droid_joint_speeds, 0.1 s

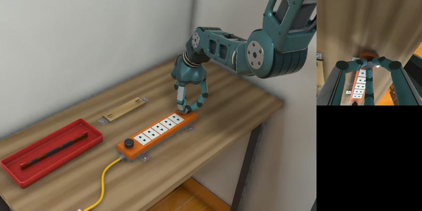R joints 21 4 71 8 -42 166, 408 -114 48, -10 3 -99, -97 20 10, 16, tips 0 -15 151, 15 9 152, -15 9 151. Torso joints 830. Base. Camera -174 577 733, 57 -56 -61, -67 -74 5

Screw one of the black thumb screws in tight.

[0.04, -0.02, 0.01, 0.39, -0.06, -0.81, 0.97, 0.000, -0.066, 0.030, 0.106, 0.050, 0.060, -0.095, 0.050, 0.050, 0.000, 0.000, 0.000, 0.00]
